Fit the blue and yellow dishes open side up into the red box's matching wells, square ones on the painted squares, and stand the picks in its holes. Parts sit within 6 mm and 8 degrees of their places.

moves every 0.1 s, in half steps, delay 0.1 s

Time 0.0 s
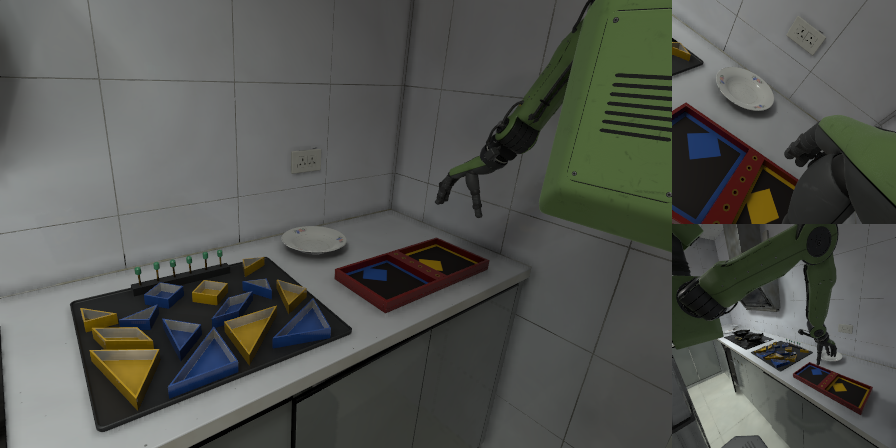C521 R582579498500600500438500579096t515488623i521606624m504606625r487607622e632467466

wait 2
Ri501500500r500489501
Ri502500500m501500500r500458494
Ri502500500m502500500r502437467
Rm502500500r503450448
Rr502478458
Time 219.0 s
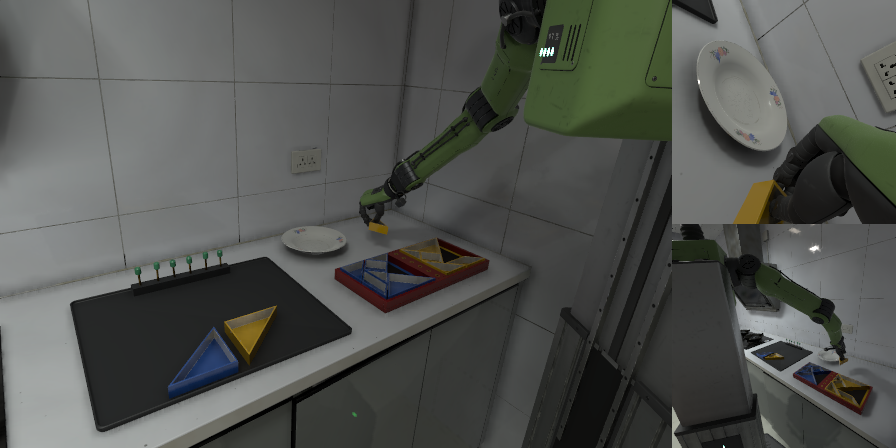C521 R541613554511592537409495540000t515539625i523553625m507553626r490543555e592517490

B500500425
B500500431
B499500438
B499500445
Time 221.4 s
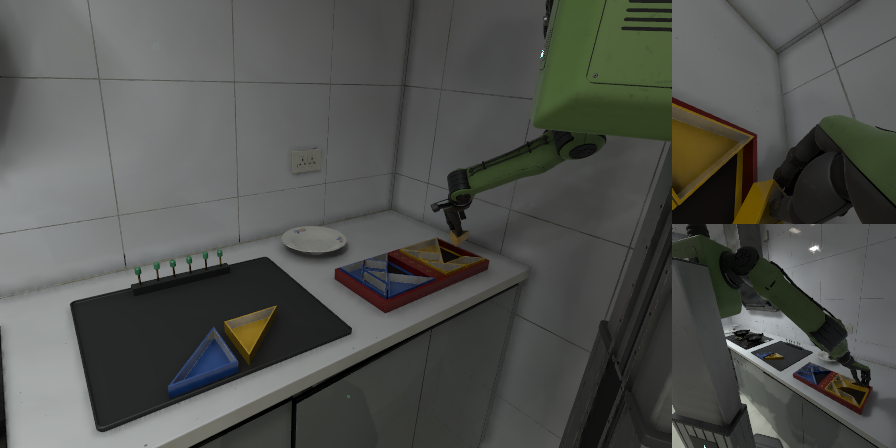C521 R598613537540591505499496600000t515539624i523553625m507553626r490543555e630531474

R472496458497524499500
R486498476497514499500
hold
hold
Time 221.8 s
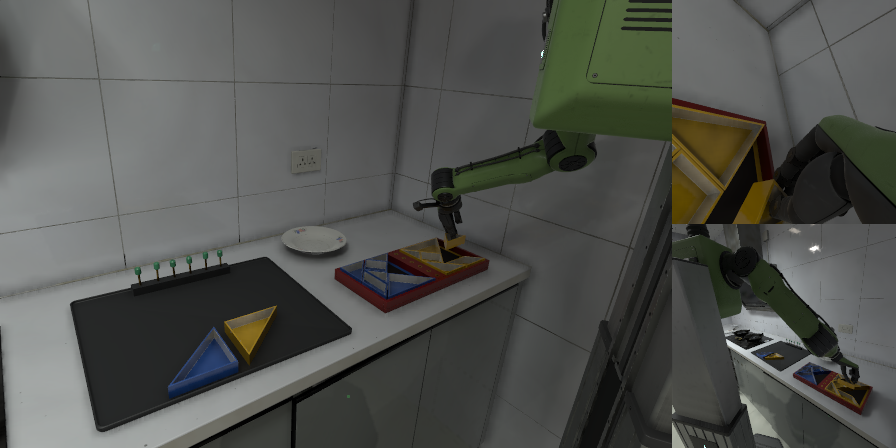C521 R593613530541591497513497599000t515539624i523553625m507553626r490543555e627534472

R500500500500500500500
R500502500
R501514502499500503500
R503528505497498504500
R505532506496498504500
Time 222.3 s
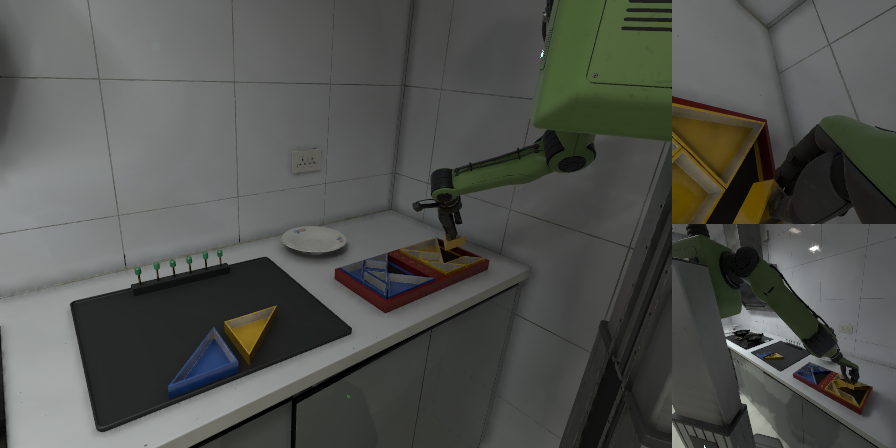C521 R593614530540592497513498599000t515539624i523553625m507553626r490543555e627534472

R505528506497498504500
R507524505497498504500
R504520504497498504500
R504522503
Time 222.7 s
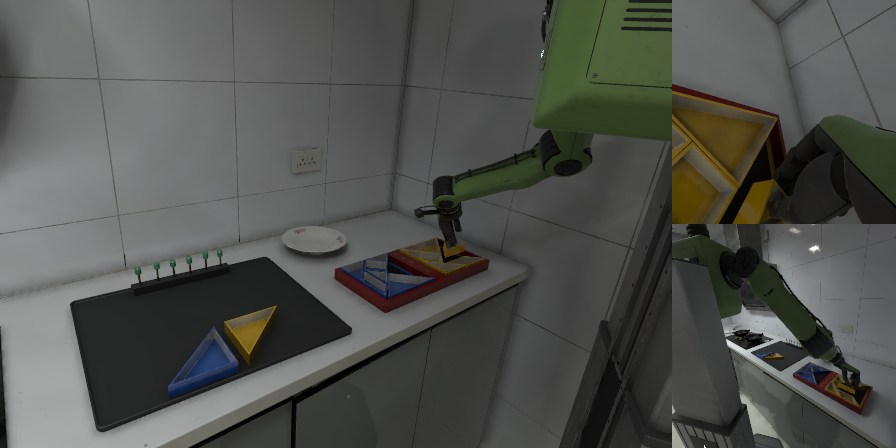C521 R594621531538593495512501599000t515539624i523553625m507553626r490543555e625537471

R501524502496498502500
R500524500496500502500
R500524500496500502500
R497520499496500502500
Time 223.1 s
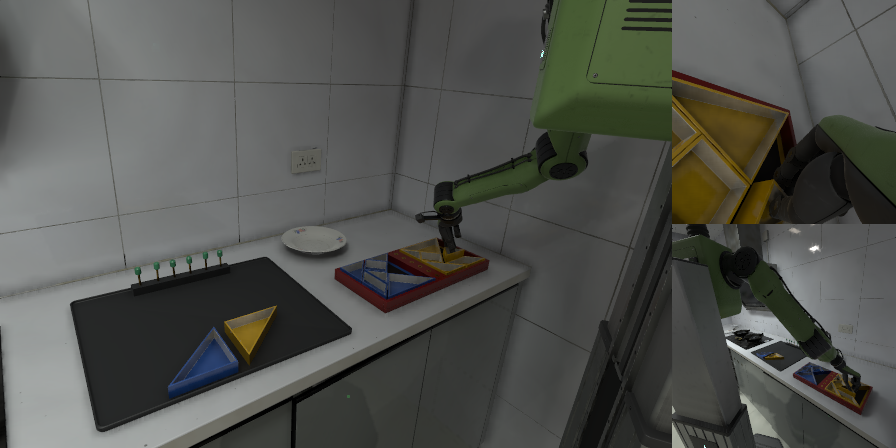C521 R595626531536593493511503599000t515539624i523553625m507553626r490543555e622539470

R498516496
R496508496498500501500
R495502494
R494500492
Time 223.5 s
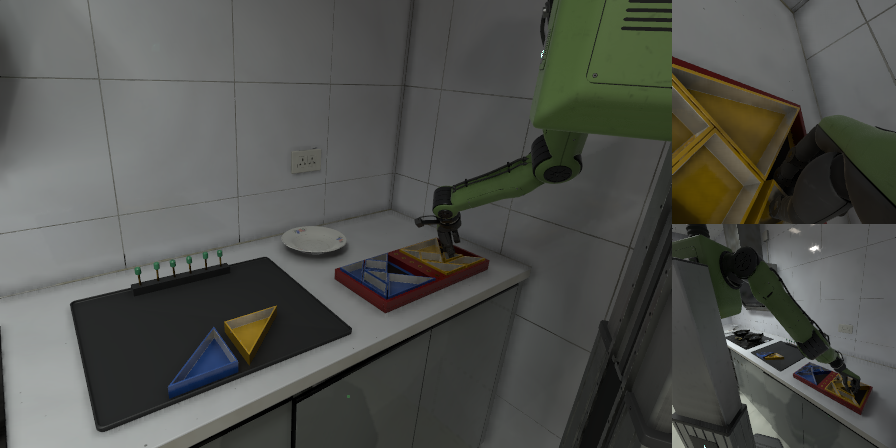C521 R594629531536593491511505599000t515539624i523553625m507553626r490543555e620540469

R496502491498500501500
hold
R499504498
hold
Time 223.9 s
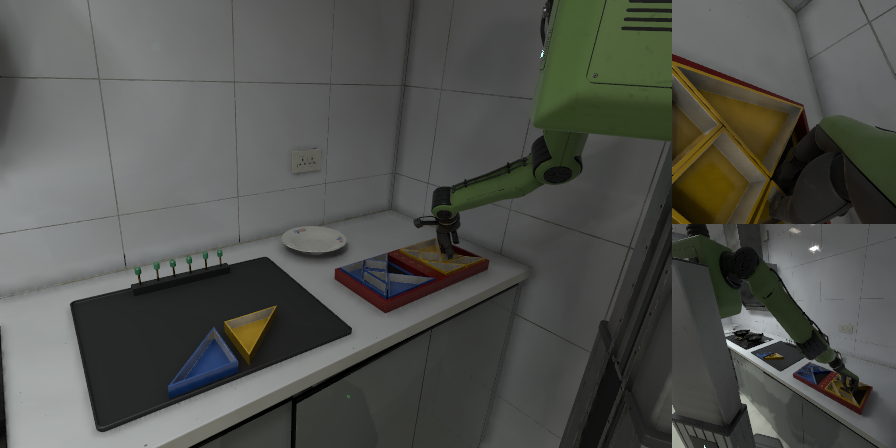C521 R593629530535593490511506599000t515539624i523553625m507553626r490543555e620540469

hold
hold
Rt501506498i500498499m499497499
Rt500499500i500499500m500499500
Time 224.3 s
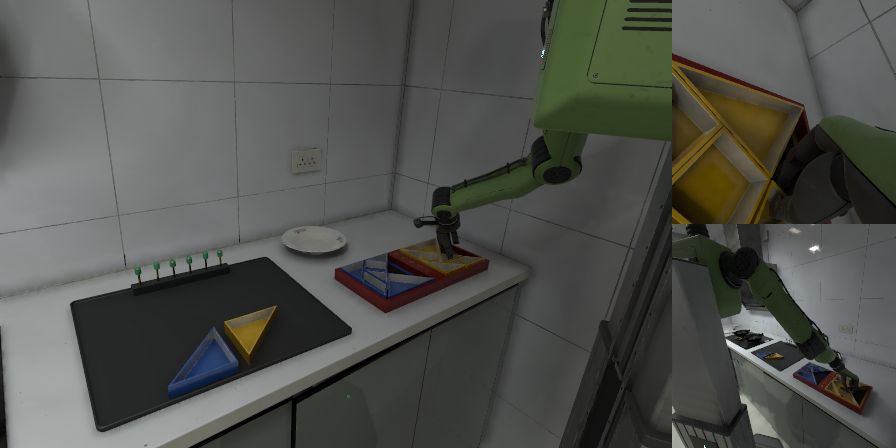C521 R593629530535593490511506599000t515539624i523553625m507553626r490543555e620540469

Rt500499500i500502500m500502500
Rt500498500i500503500m500503500
Rt500497500i500504500m500504500
Rt500494500i500507500m500507500r500499502
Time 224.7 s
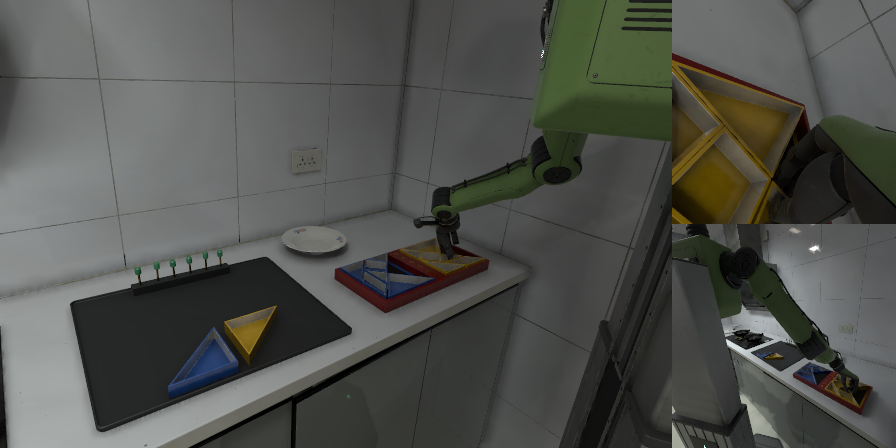C521 R593629530535593490511506599003t515537625i523555625m507555626r490543555e620540469

R500500500t500495500i500508501r500499505
Rt500498500m500503500r500499505
Ri500506501r500499505
Rr500499505
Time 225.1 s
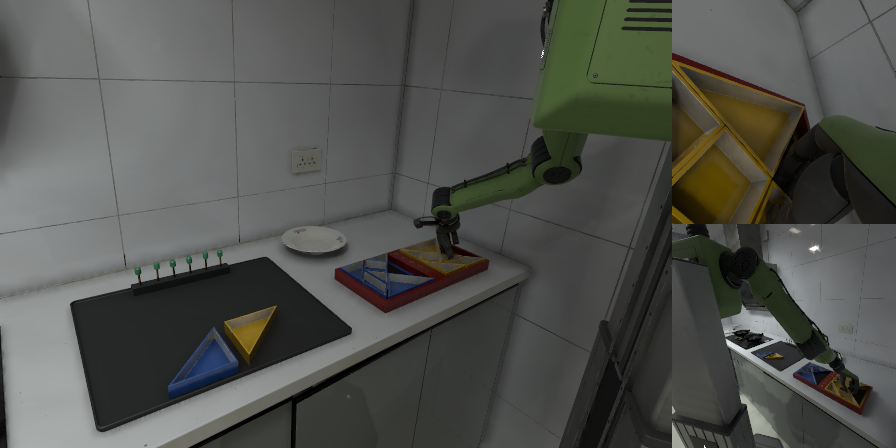C521 R593629529535593490511506599013t514532625i523560625m507561626r490542560e620540469

Ri501505501r500499504
Rr500499503
R500496500r500499502
R500486500502500499500i501503501
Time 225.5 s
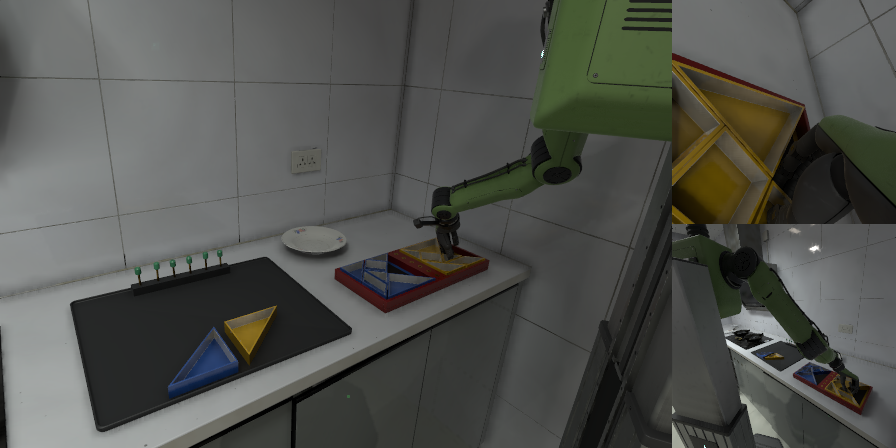C521 R593629529535593490511506599014t514532625i523561625m507561626r490541565e620540469

R500472500504500498500i501500500
R499458498506500499500i500497500
R488454495506498499500
R469462491504496503500i499498500
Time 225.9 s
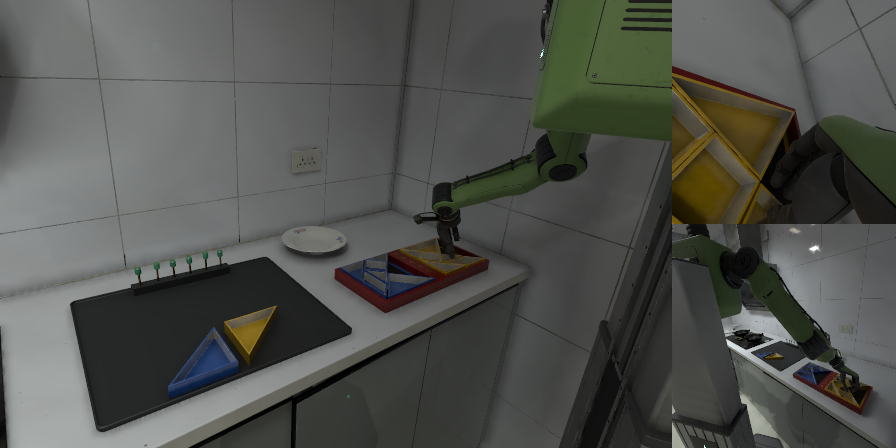C521 R593623529536593494511502599014t514532625i524563626m507561626r490540566e625537470

R442476487499492507500
R415490482495486512500
R395498479492482515500
R385500475490478516500
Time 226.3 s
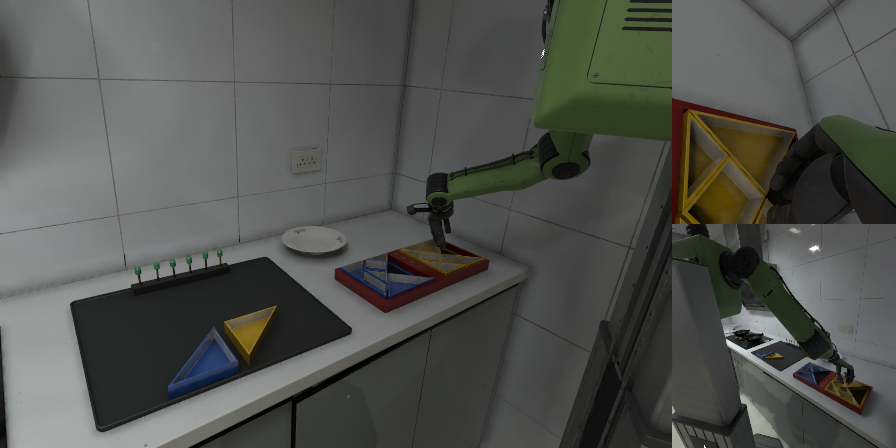C521 R582618527532595495505503600014t514532625i523562626m507561626r490540566e623538470

R383496472490476516500
R381496468492474515500
R383496467492474515500
R383496467492472515500
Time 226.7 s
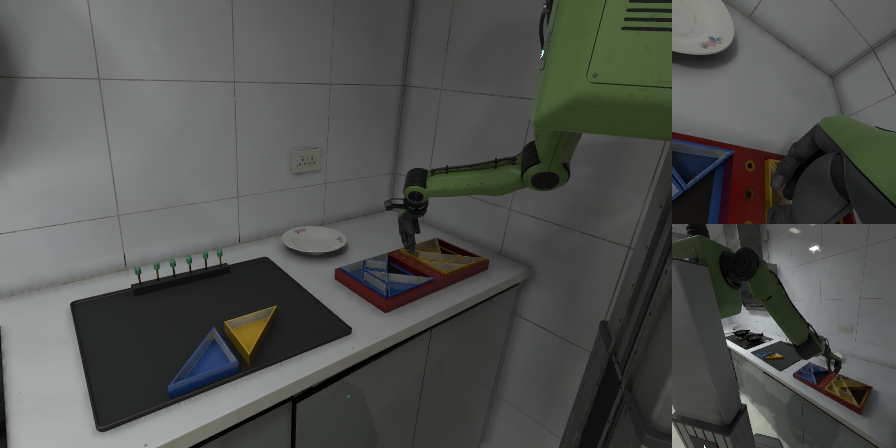C521 R558618521522597493488510599014t514532625i523561626m507561626r490540566e613544466

R384498465493472513500
R385498462493470513500
R385498462495468512500
R384498460496468511500
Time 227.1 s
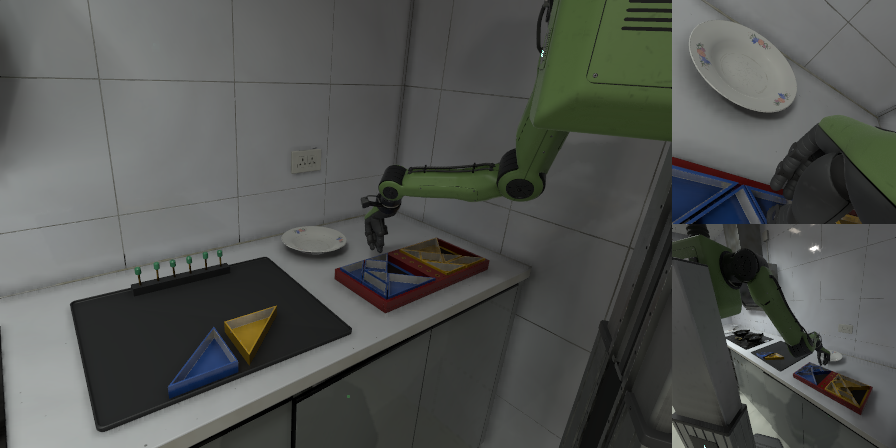C521 R530617513514599492464513592014t514532625i523561626m507561626r490540566e595550460

R391498461496470511500
R402498465497474508500
R420498471499478507500
R437498478498484505500
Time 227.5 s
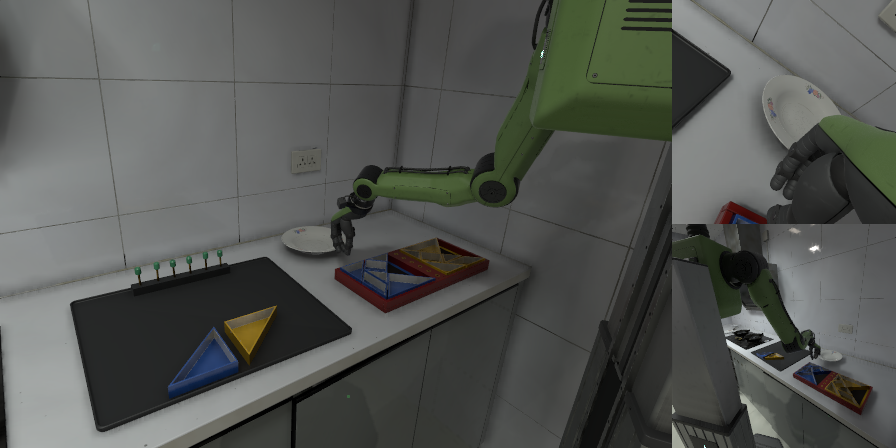C521 R511617506510599492446512584014t514532625i523561626m507561626r490540566e584551457

R461500484499490503500
R480500492
hold
R500500500
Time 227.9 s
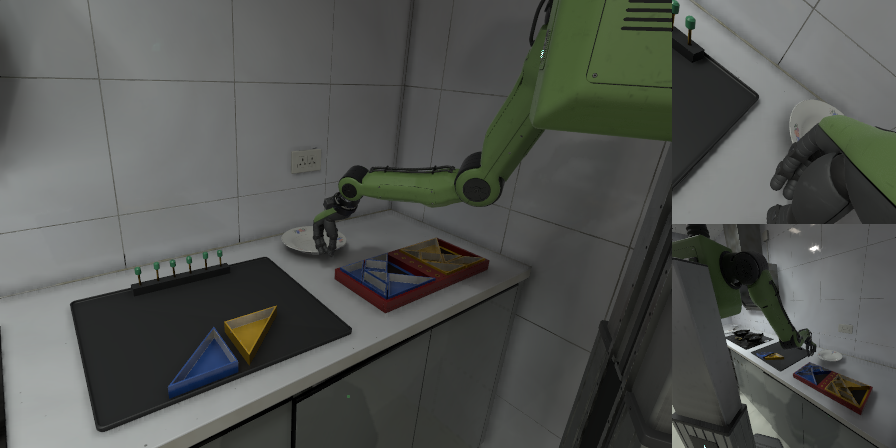C521 R501616503508599492439511579014t514532625i523561626m507561626r490540566e577550455

hold
R499500498 B500500502
B500500510
B500500523
B500500537
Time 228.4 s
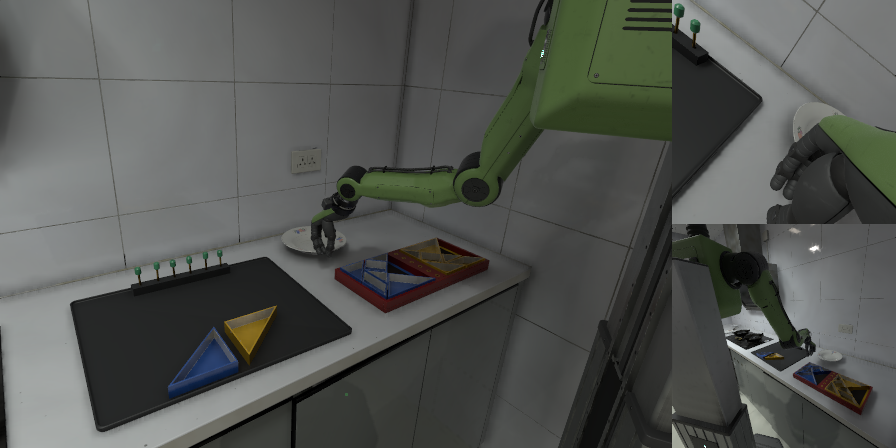C521 R499616501508599492438511578014t514532625i523561626m507561626r490540566e576550455

R496500497500498500500 B500500549
B500500559
B500500567
B500500573
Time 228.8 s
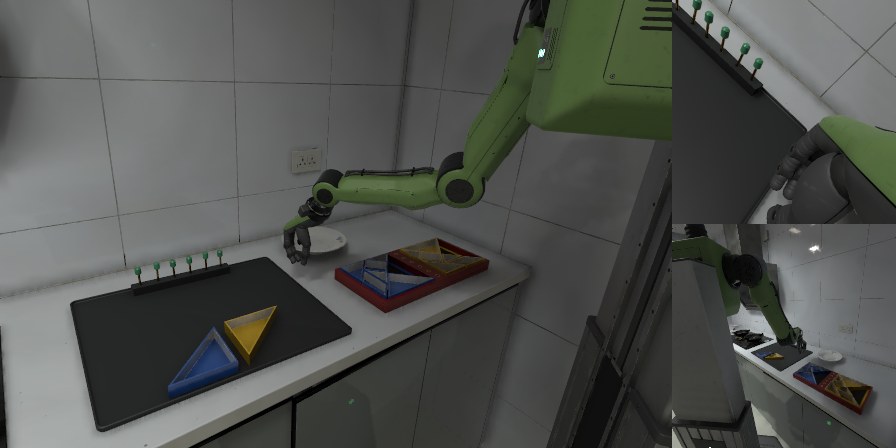C521 R478617483509599494425511565014t514532625i523561626m507561626r490540566e562550450

R500498500 B500500578
B500500581
B500500581
R499500498 B500500579
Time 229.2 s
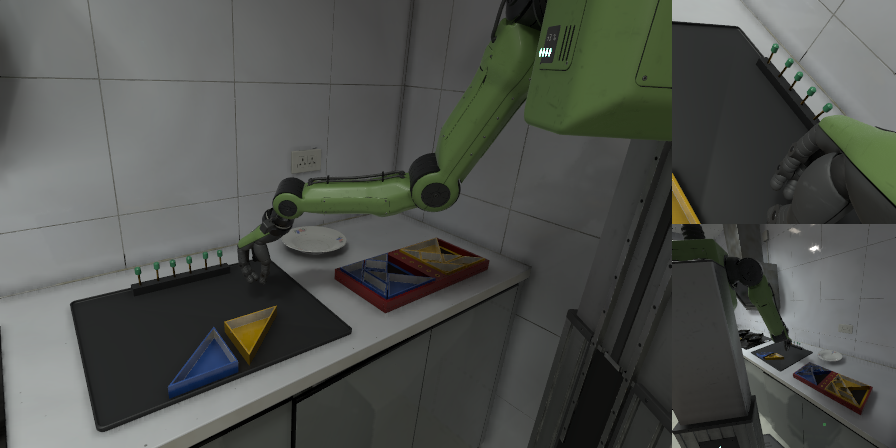C521 R457616453511599496412511546014t514532625i523561626m507561626r490540566e546550441

B500500575
B500500570
B500500562
R503500501 B500500552
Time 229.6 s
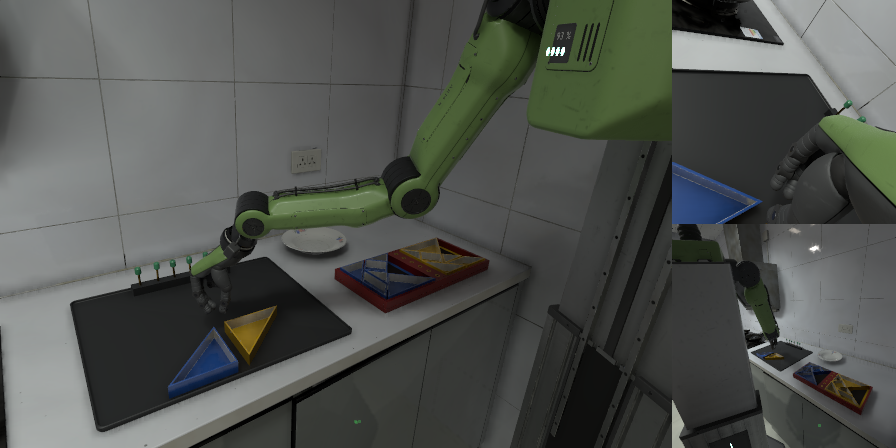C521 R446616427511599498405511529014t514532625i523561626m507561626r490540566e537550432

B500500540
R501500502 B500500529
R501500502 B500500516
R502500504
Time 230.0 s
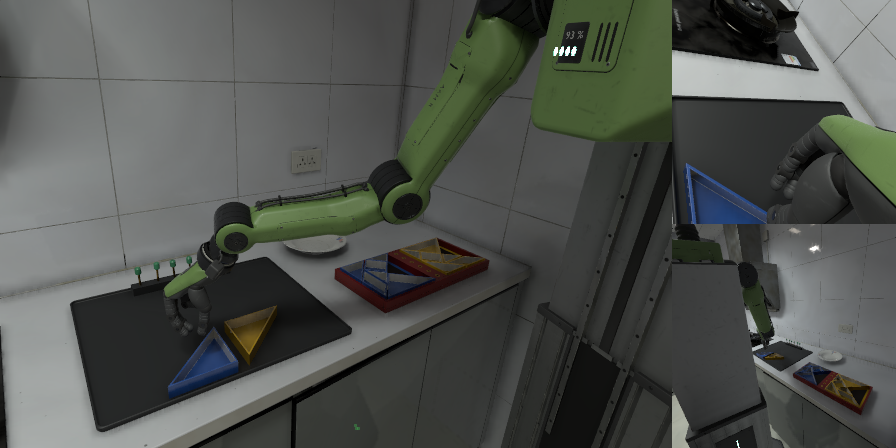C521 R441616410511599500402511519014t514532625i523561626m507561626r490540566e530550424

hold
hold
hold
R499500498
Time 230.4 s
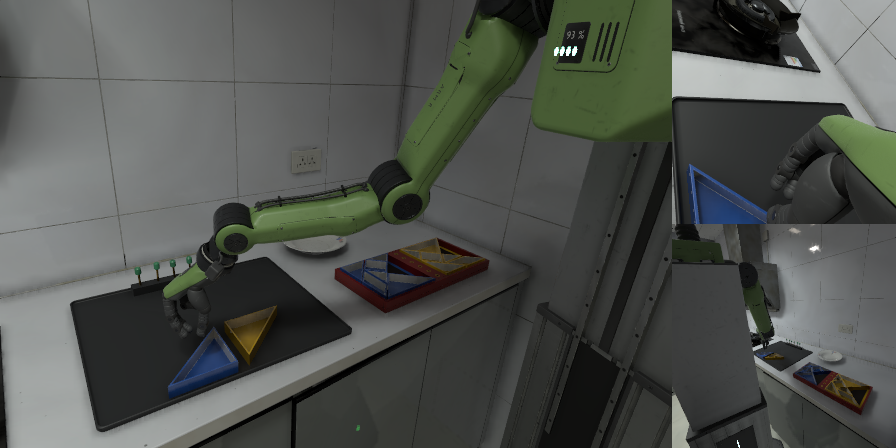C521 R441616410511599500402511519014t514532625i523561626m507561626r490540566e530550424

hold
hold
hold
R499514498
R499528494
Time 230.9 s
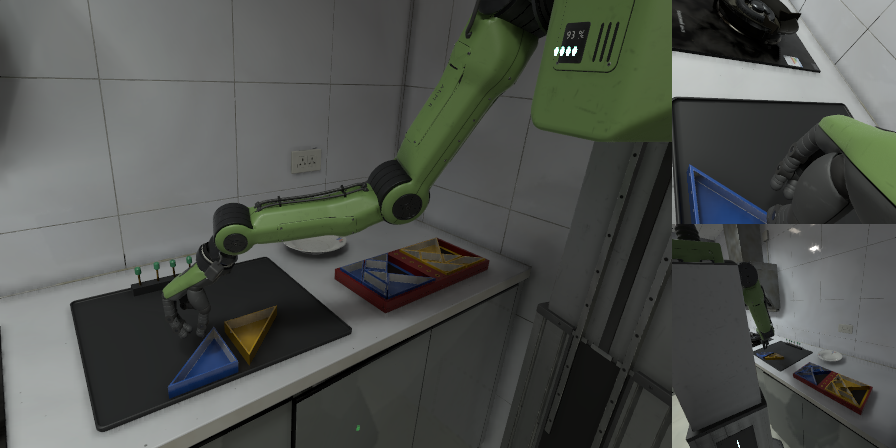C521 R441617410511599500402511519014t514532625i523561626m507561626r490540566e530550424

R499536494497500499500
R499534494497500499500
R498534496
R500534500
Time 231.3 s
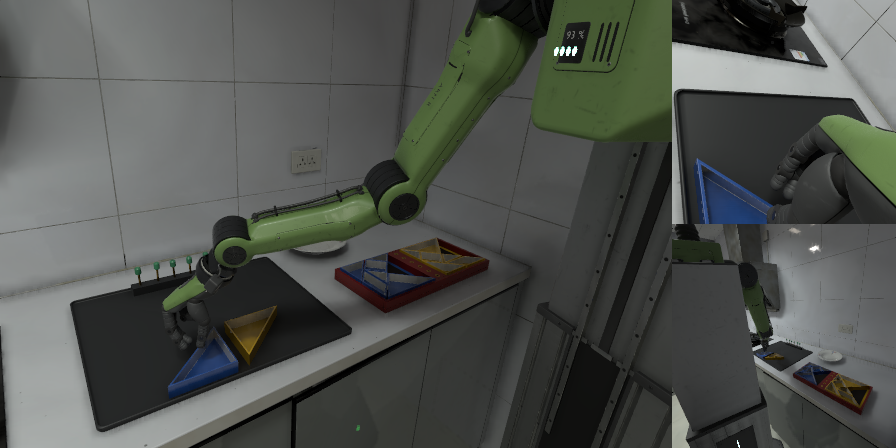C521 R441623409512599498402512518014t514532625i523561626m507561626r490540566e528550422

R501528502500500500500
R500518500500500500500
R500510500
hold
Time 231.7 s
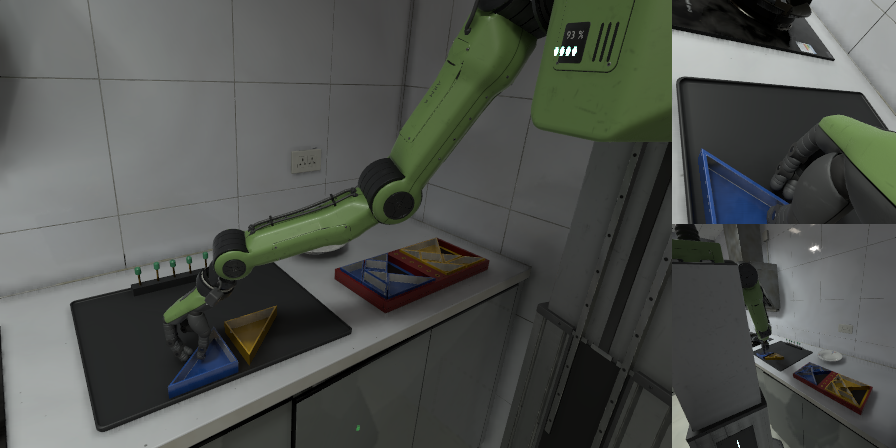C521 R441629409512599497402513518014t514532625i523561626m507561626r490540566e526549420

R500500500500500500500
hold
Rt501505500i500494500m500495500
Rt501506500i500493500m500494500
Rt500506499i500493499m500494499
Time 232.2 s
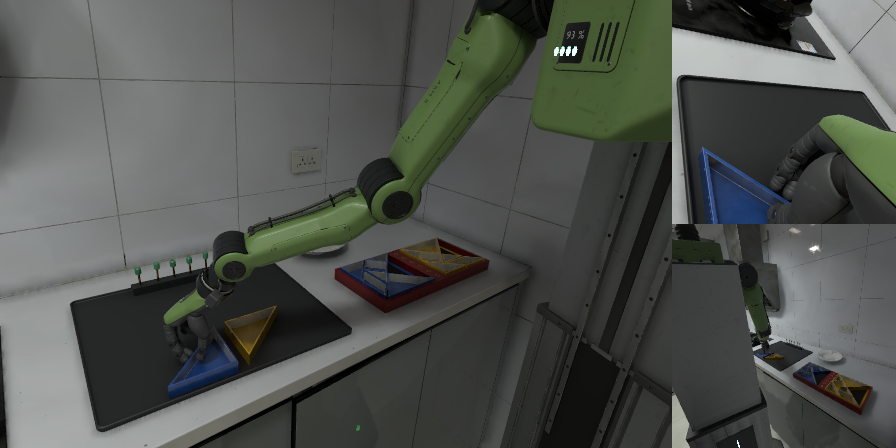C521 R441629409512599497402513518009t515535625i523559626m507558626r490540566e525549419

Rt500506499i500493499m500494499
Rt500502499i500498499m500499499
Rt501508497i499496498m499497498r500500499
Rt502515495i498493497m499494497r500500497
Rt502518493i498491497m499492496
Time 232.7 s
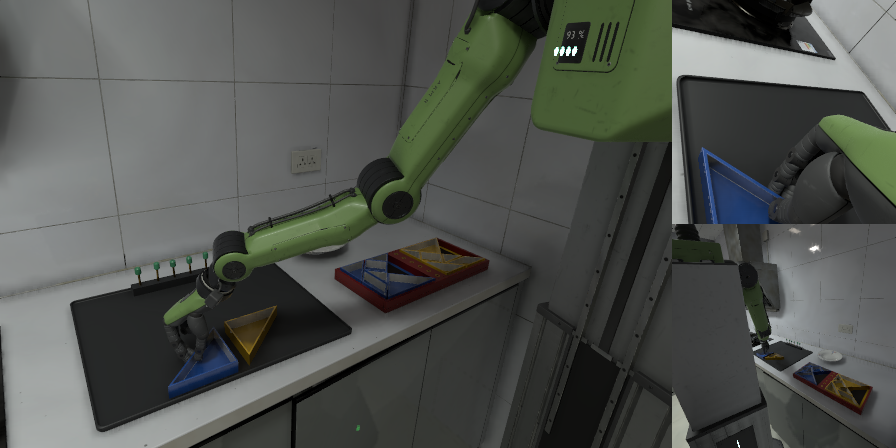C521 R441629409512599497402513518001t515538624i524554625m507554625r490540566e525549419

Rr500500497
Ri498491496m499492496r500500497
Rr500500497
R502498499r500500497
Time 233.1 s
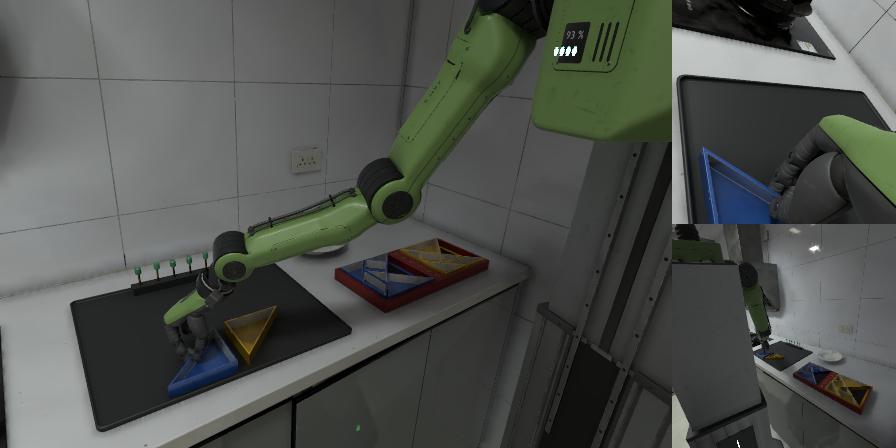C521 R441629409512599497402513518000t515540624i524553625m506553625r490540562e525549420

R502492499
R501482497r500501497
R499468498501500502500
R501456497
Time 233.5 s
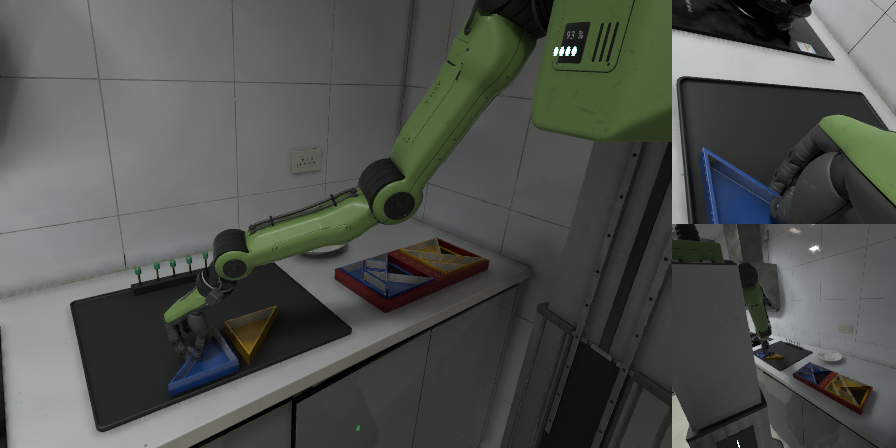C521 R441628409512599497402513518000t515540624i523553625m506553625r490541559e526549420

R501438497504500503500r500501499
R504430503503502501500
R514444529501518497500
R527470554497536495500r499501499
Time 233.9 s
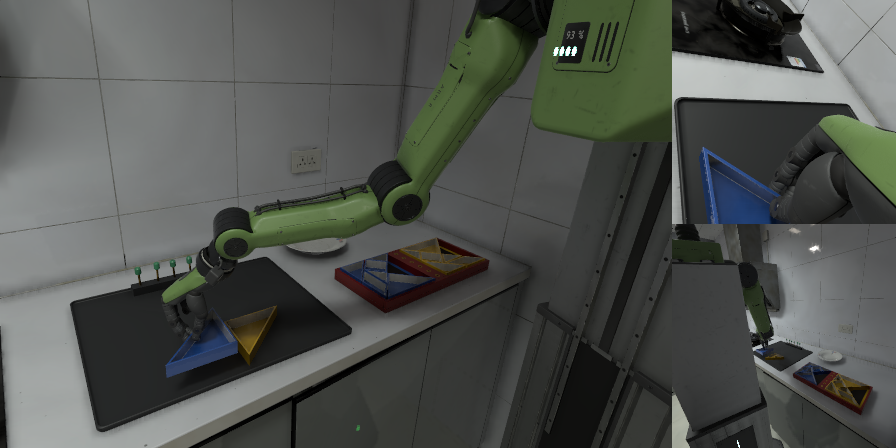C521 R441616409511599499402511518000t515540624i523553625m506553625r490542557e530550424

R537486569496548493500
R542492571496552491500
R545496567496554493500
R547498562499554494500
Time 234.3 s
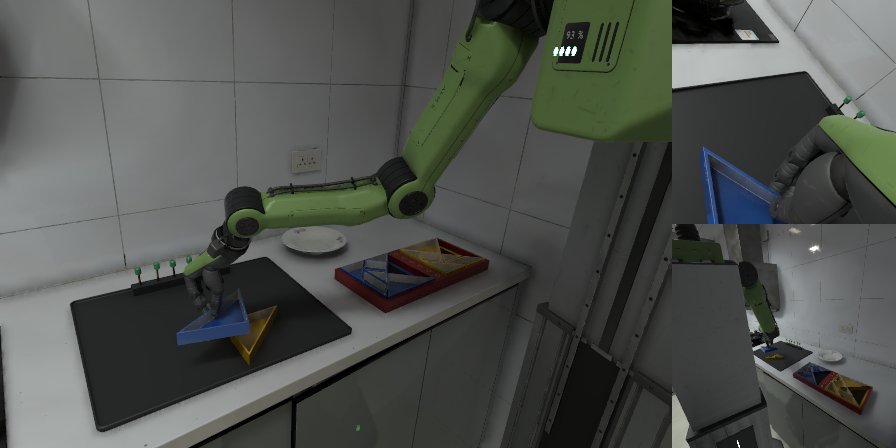C521 R448612422514599493413516547000t515540624i523553625m506553625r489543556e535550433

R549498558499556494500
R550498555500556496500
R550498551503554496500
R551498548504554498500
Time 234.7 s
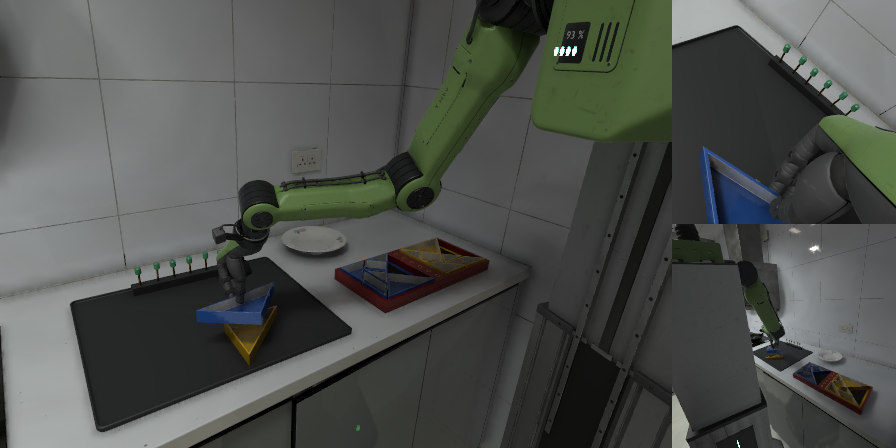C521 R458612434513598486439519577000t515540624i523553625m506553625r489543556e539549440

R549498545504554500500
R550498542507556501500
R548498538507554501500
R548496537510552502500
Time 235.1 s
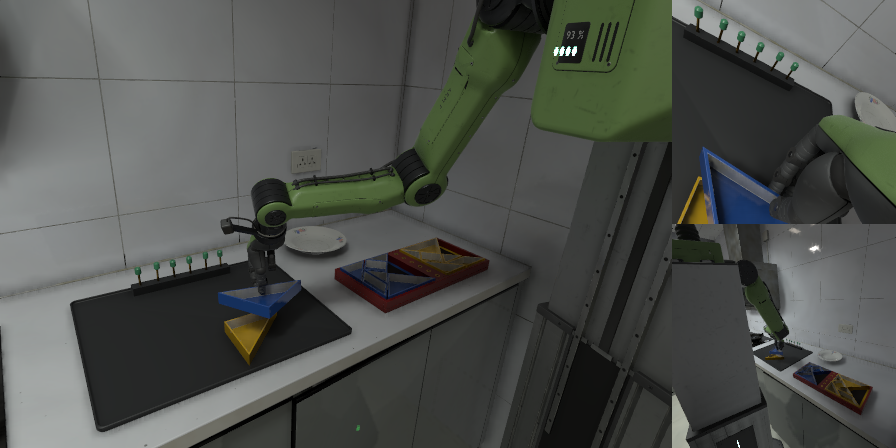C521 R469611443507599485473516595000t515540624i523553625m506553625r489543556e544548445

R543496532511548504500
R538496526509542504500
R531496518508534503500
R522496512505526502500
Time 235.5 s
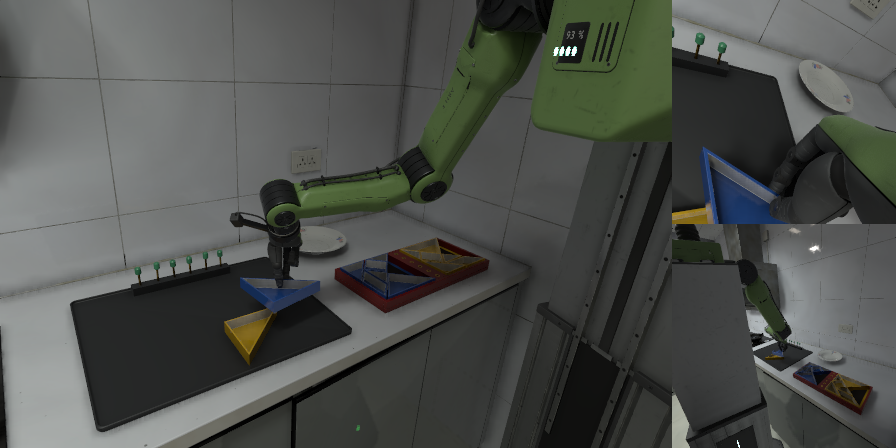C521 R478611451500600491510509599000t515540624i523553625m506553625r489543556e547548449

R512498505503514501500
hold
hold
hold
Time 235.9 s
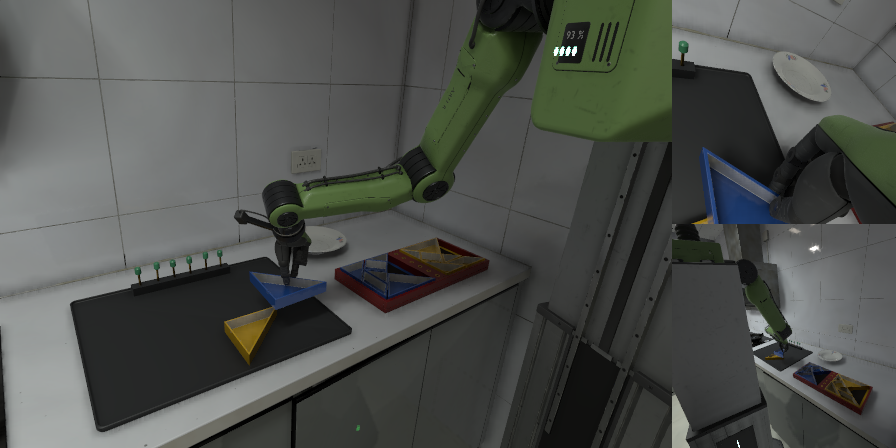C521 R480610452499600493519507598000t515540624i523553625m506553625r489543556e547548449

Rt501517493i498491496 B500500497
B500500489
B500500476
R501500502500500500500 B500500463
B500500452
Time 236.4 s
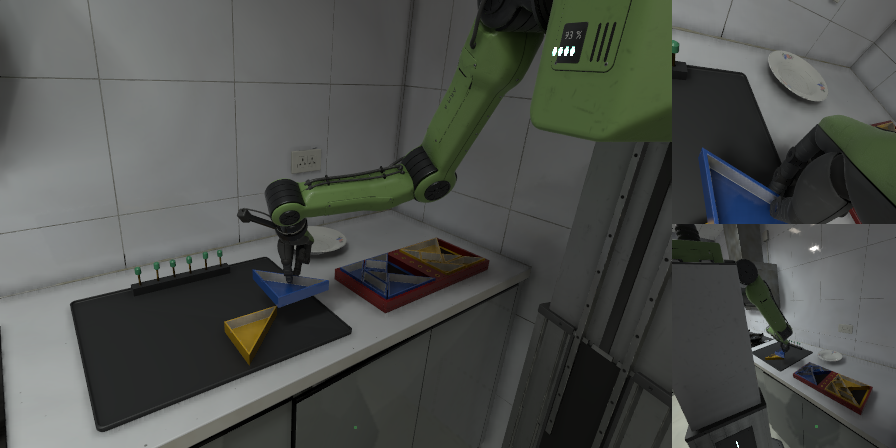C521 R482610456499600494522507597000t515540624i523553625m506553625r489543556e549548450

R503500501 B500500442
B500500434
B500500427
B500500422
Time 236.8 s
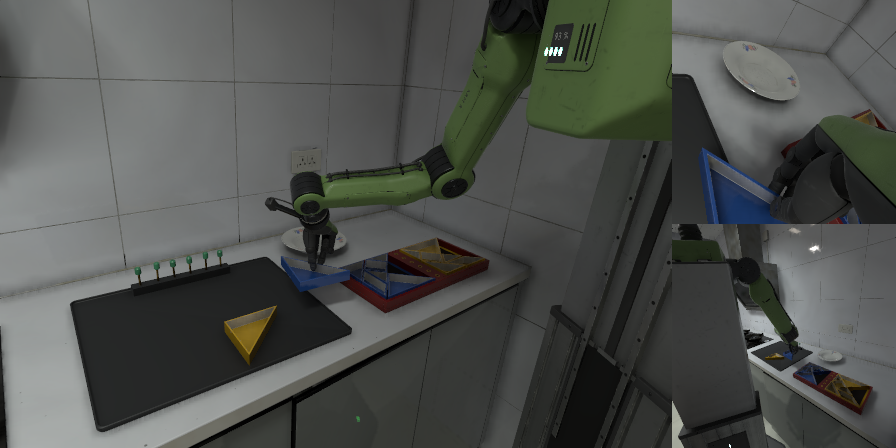C521 R497611473498600494537506593000t515540624i523553625m506553625r489543556e562548457

B500500419
B500500419
B500500421
B500500424
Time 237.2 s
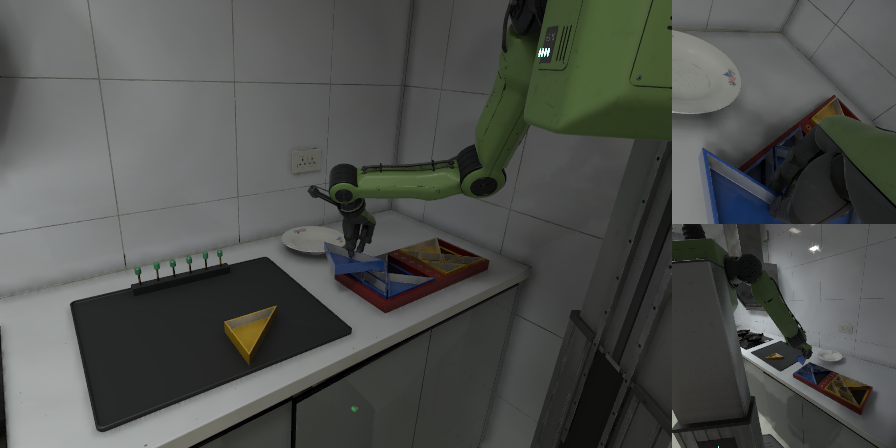C521 R521611493496600495557507582000t515540624i523553625m506553625r489543556e581548462

B500500429
B500500436
B500500446
B500500458
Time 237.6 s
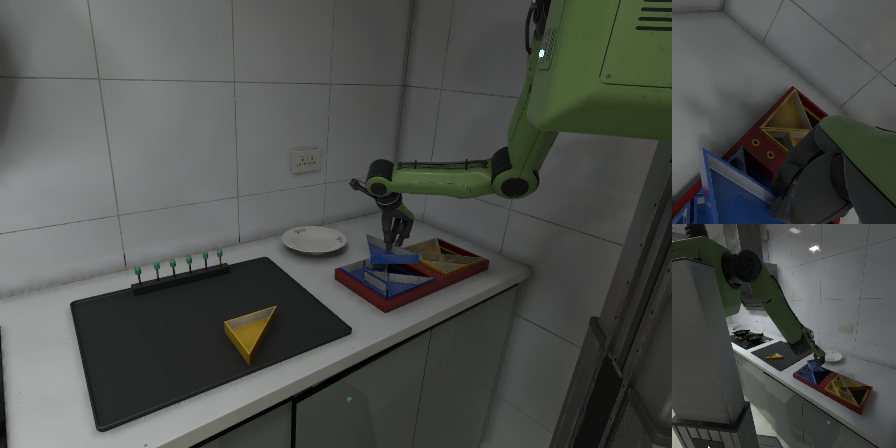C521 R547611506495600496573507568000t515540624i523553625m506553625r489543556e599548463

B500500469
R497498499 B500500481
hold
R497498499
